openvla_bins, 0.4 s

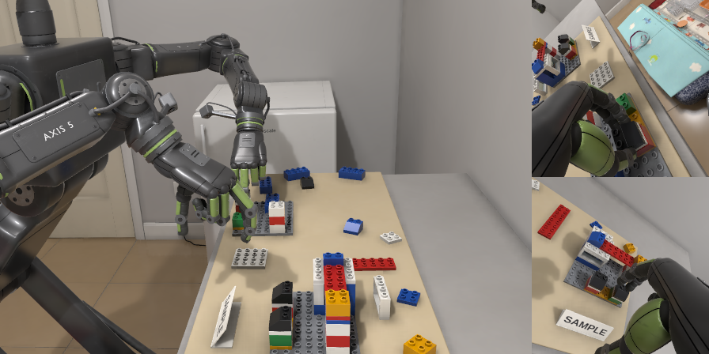R -76 77 743, 5 93 37, 98 3 -21, 84, tips 14 -3 124, 23 96 126, 6 96 126, -10 40 66, -22 39 59. L -49 37 1123, 5 93 36, 8 -36 93, 26, tips 14 -24 124, 23 -65 125, 6 -65 125, -10 -43 56, -22 -42 51. Base. Camera 1312, -5 -93 -36

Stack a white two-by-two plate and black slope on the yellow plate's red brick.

128 128 128 128 128 128 223 128 128 128 128 128 128 128 128 128 128 128 128 128 128 128 128 138 132 128 128 128 28 129 122 125 128 131 127 128 131 126 128 128 128 128 128 128 128 128 128
